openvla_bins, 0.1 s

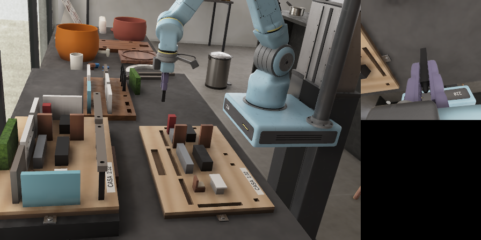R -53 -113 1256, -11 91 40, -22 -41 88, 10. Base. Camera 508, 11 -91 -40

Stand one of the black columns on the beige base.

143 134 119 128 128 128 27 128 128 128
